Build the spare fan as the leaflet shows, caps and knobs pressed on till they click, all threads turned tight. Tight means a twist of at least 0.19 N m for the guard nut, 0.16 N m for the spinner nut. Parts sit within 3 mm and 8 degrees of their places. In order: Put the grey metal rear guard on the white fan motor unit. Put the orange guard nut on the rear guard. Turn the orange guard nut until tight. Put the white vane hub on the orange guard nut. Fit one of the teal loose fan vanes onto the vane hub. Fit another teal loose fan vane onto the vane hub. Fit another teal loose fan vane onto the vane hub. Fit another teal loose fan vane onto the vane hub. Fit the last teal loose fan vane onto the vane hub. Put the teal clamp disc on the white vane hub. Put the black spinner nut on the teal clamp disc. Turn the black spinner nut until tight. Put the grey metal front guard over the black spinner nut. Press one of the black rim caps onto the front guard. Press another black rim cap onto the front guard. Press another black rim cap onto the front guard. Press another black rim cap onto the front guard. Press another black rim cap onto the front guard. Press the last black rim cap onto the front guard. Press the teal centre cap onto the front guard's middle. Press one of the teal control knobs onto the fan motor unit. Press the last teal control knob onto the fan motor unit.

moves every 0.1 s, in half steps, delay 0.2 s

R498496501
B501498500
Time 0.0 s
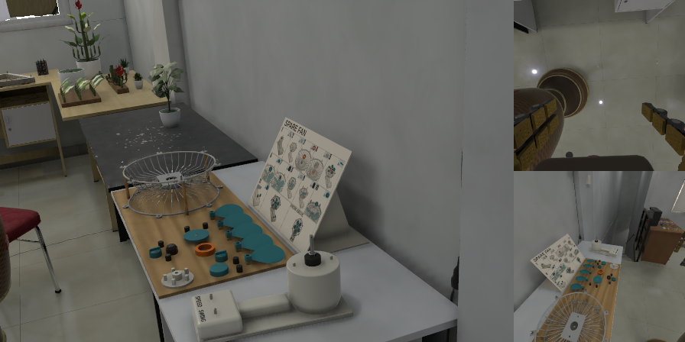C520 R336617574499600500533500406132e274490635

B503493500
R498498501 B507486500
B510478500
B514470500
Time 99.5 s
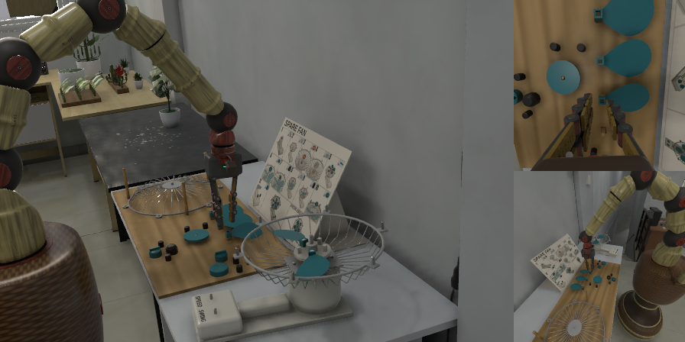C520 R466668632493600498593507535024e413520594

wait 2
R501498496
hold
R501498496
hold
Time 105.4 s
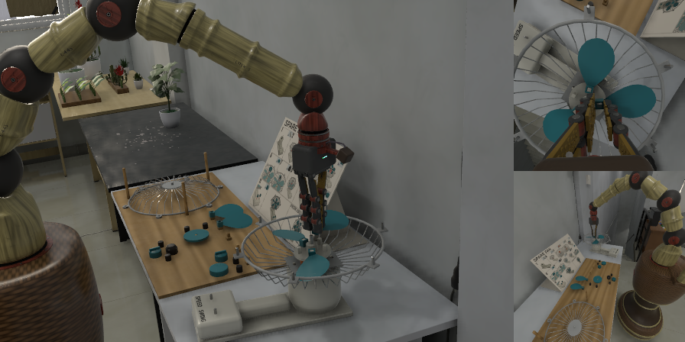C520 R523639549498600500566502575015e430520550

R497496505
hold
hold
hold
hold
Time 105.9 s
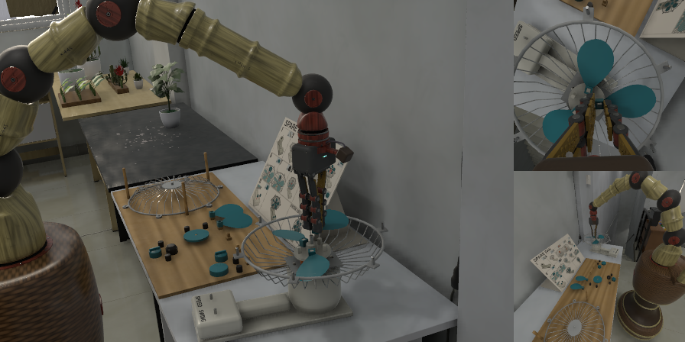C520 R523639549498600500566502575015e430520550

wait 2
R498498501500498500500
R499502498
R503504497500498500500
R505504495500498500500
R503504497
R499508498500498500500
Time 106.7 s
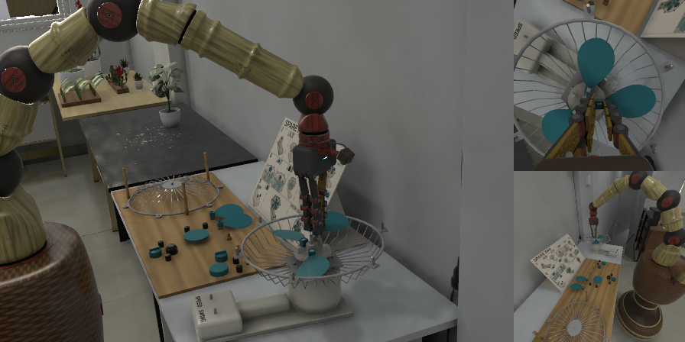C520 R523640549497600500566502576015e432521550

R498508501
R498508501
R498508501499502498500
R498508501
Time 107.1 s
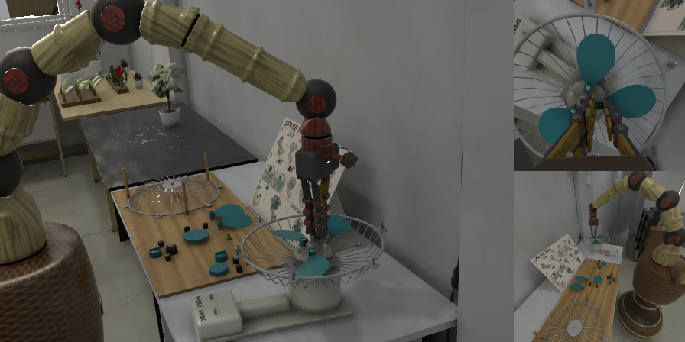C520 R524642548497600500565502576015e433522550

R498506501500502500500
R498502501500502500500
hold
R496494501
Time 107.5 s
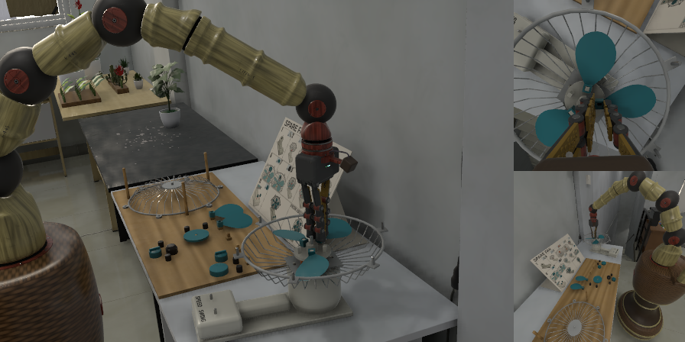C520 R524644548498600500566502576015e433523550

hold
hold
hold
R499498502500500500505
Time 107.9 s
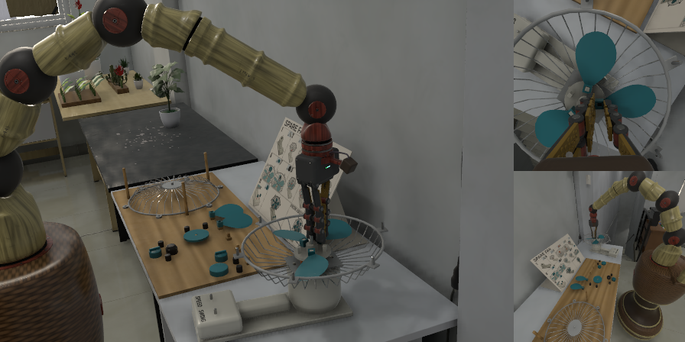C520 R524644548498600500566502575015e433523550

hold
hold
hold
hold
hold
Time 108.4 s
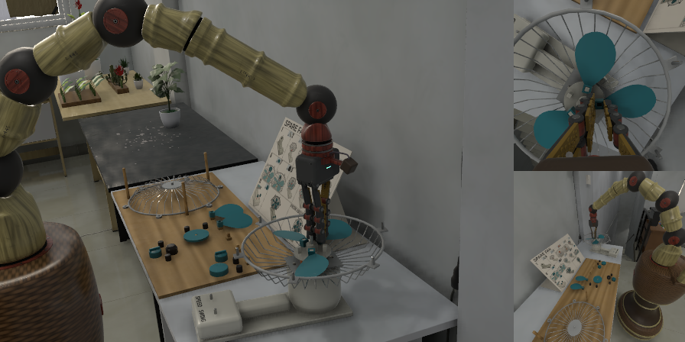C520 R524644548497600500566502575015e433523550

hold
hold
R499490502
R502484508
R508486514
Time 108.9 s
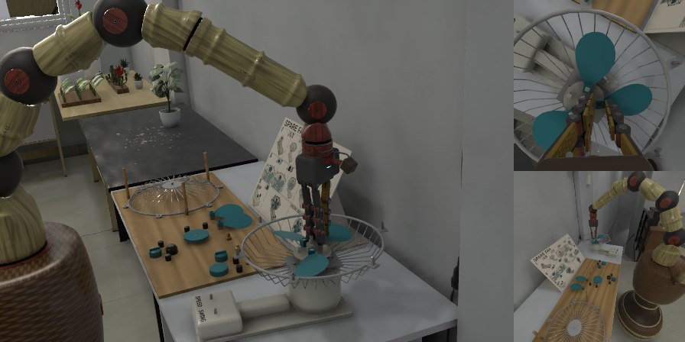C520 R524644548497600500566502575020e433523550

R509494518
R506504513
R502508506
R498508501
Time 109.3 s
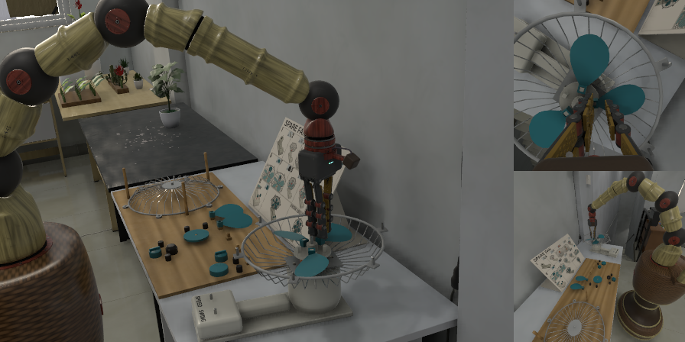C520 R526643551497600500566502575020e434524551

hold
hold
hold
R496482501
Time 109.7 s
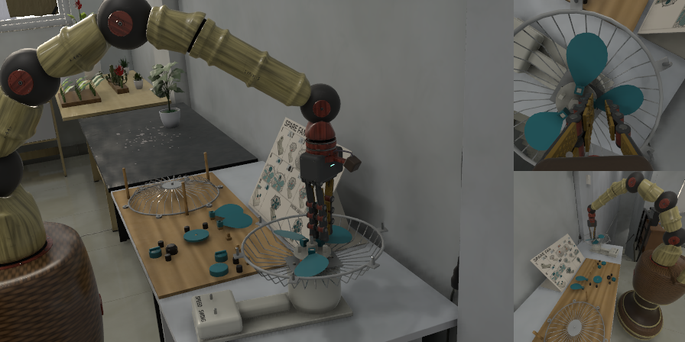C520 R526645551498600500566502575020e435525551

R495468503
R491456513500502500500
R482454525500506500500
R464454553500508500500
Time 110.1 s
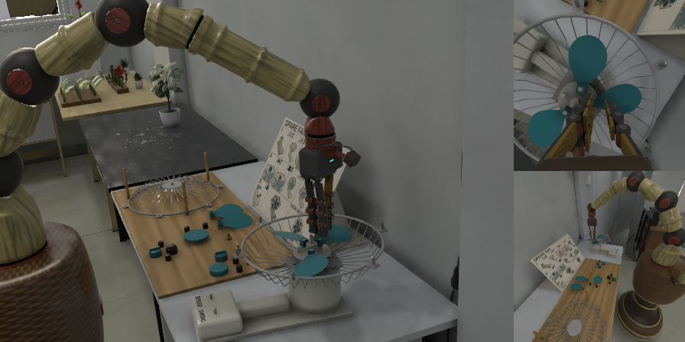C520 R526641551498600500566502575020e434523551

R444458579498510501500
R428468604498512501500
R423476616499514502503
R418490621499514502500
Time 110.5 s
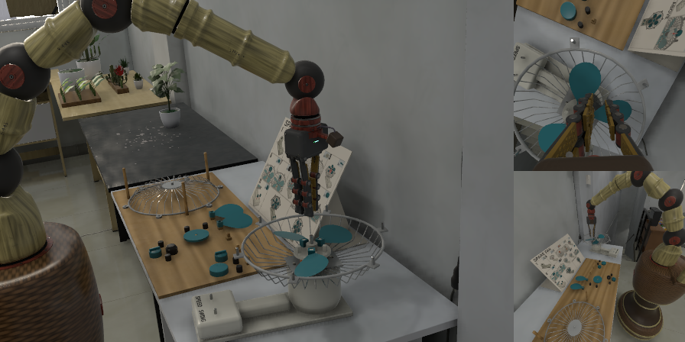C520 R516632566498600499571502570020e424514558

R418498621499516502500
R418506619501516502500
R420510619501514502500
R419514617501514502500
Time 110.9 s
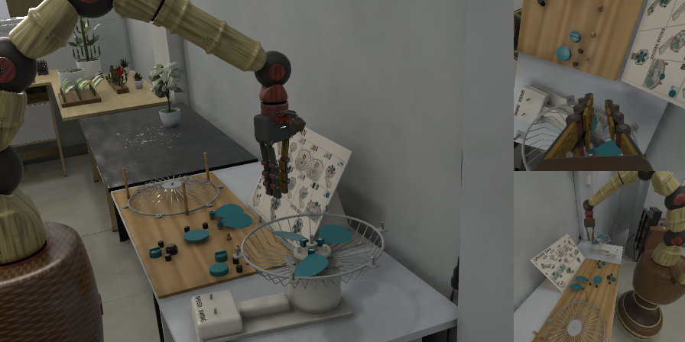C520 R500632591497600498579503562020e414509568

R420520619501514502500
R419526617501516504500
R421532616501516504500
R425538613501514502500
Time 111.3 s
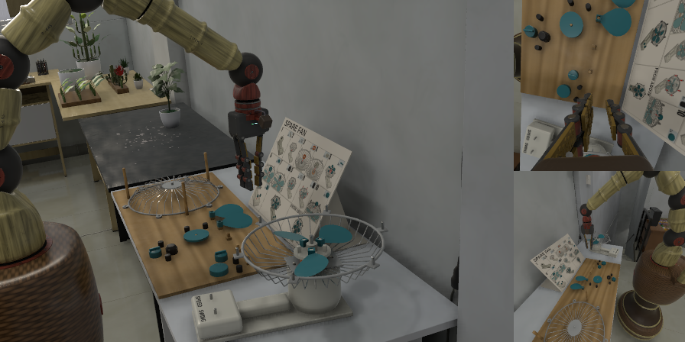C520 R484636615496600497584505553023e408508578

R424548611501514502500
R425560607501514502500
R431568599502514501503
R446572578502514501500
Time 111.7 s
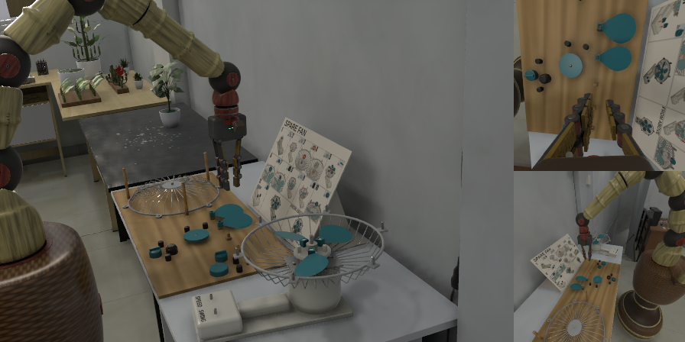C520 R471644635495600497589506546023e405510587

R461570556502512501500
R479558530502508501500
R490544515502504501500
R497540503
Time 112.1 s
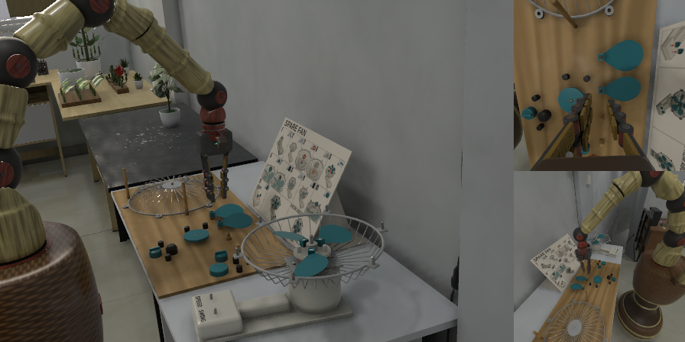C520 R460659650495600497592506538026e406517599

R498540501502502499500
R499528498
hold
hold
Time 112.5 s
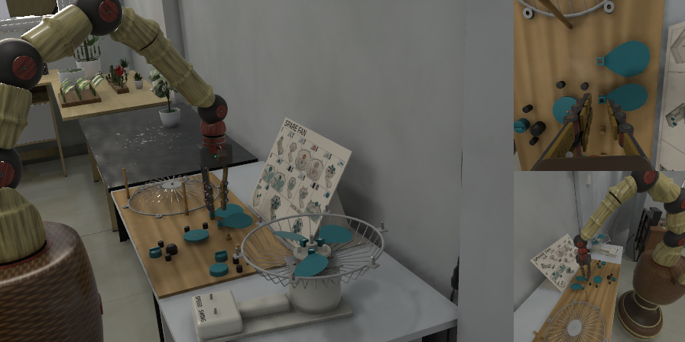C520 R460668651494600498593507536026e409522603

R497494497500500500500
R499496498
hold
R501506498
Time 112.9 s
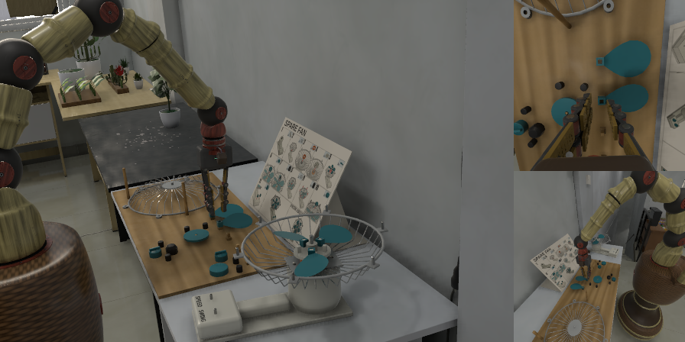C520 R460668652494600498593506536026e409523603

R502522493
R502534491501500502500
R500538494
R499526496
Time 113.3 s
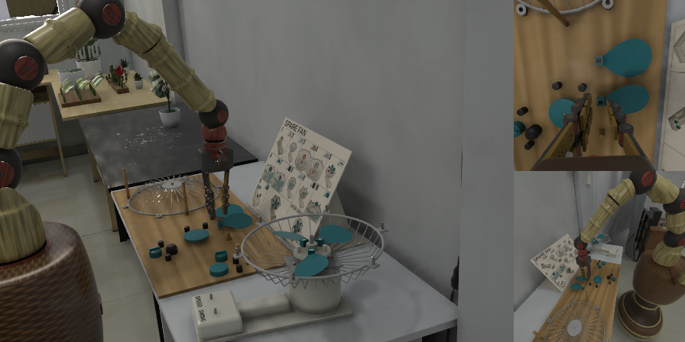C520 R460672651493600498593507536026e411526604

R499512496
hold
hold
R499498498500500500487
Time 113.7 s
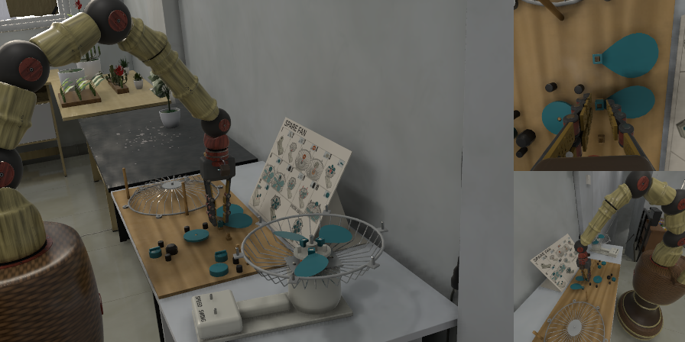C520 R460676651493600498593507536026e412528605

hold
hold
hold
hold
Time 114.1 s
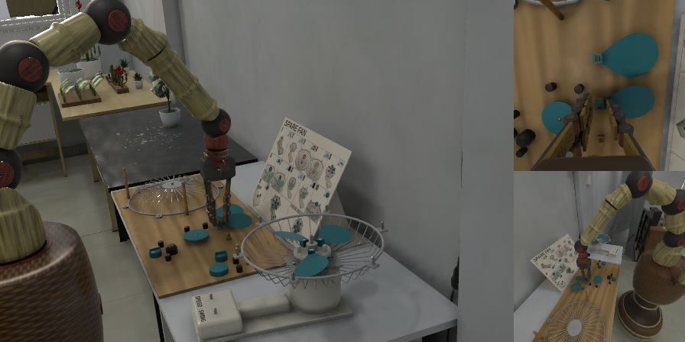C520 R460676651493600498593507536025e413528605

hold
hold
hold
R498496499500500500497
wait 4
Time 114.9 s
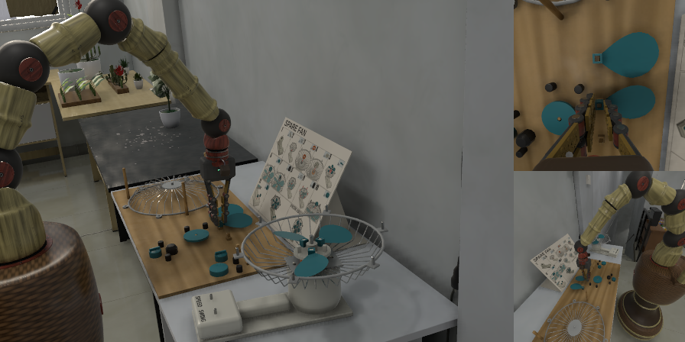C520 R460676651493600498593507536015e412528605

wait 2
R497494497507500494500
R497492495511500489500
R497480495510500491500
R497466497503504497500
R499450496500514500500
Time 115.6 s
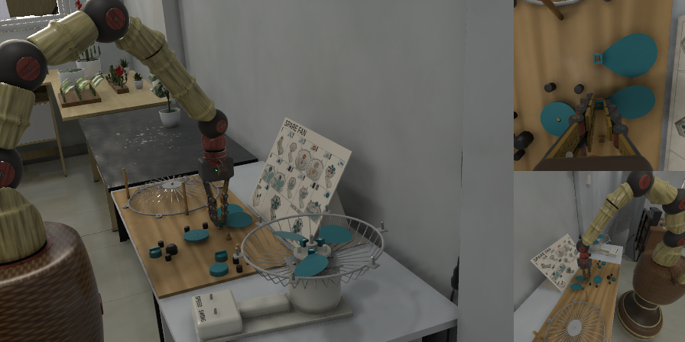C520 R460676650498600502593501536015e410525603

R500440494500526500500
R504440491500530500500
R505448486501528502500
R509446479500536500500
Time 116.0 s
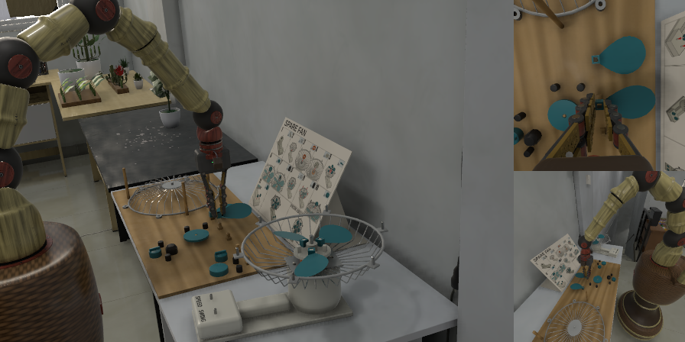C520 R460666650499600503597500525015e406519599

R514432465500548500500
R524414444500564500500
R535404420501578502500
R544406401501588502500
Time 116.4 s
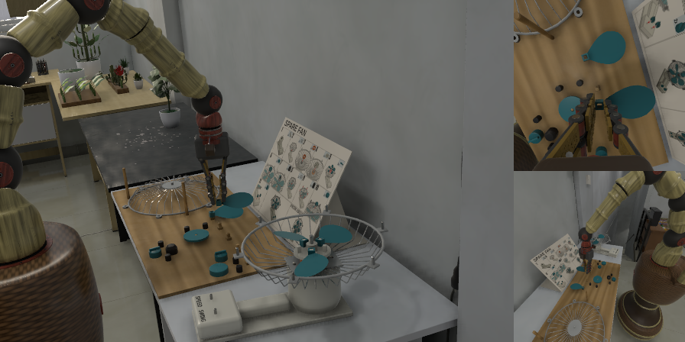C520 R462656646500600504600500501015e403514594

R548416392498590501500
R552428385498590501500
R554438382498590501500
R556446377498592501500
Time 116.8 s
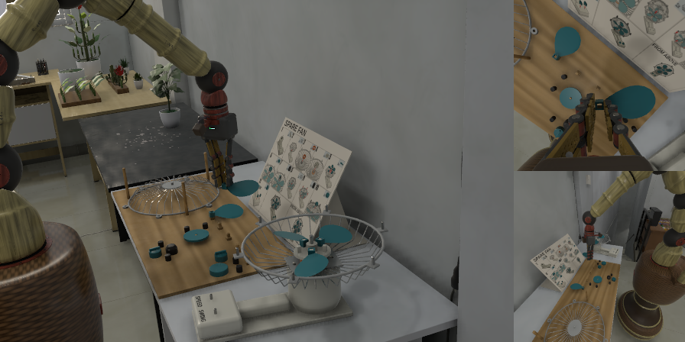C520 R472637625502600504580501440015e398503578

R558452375498592501500
R559460372498592501500
R559468371498590501500
R560476368498590501500
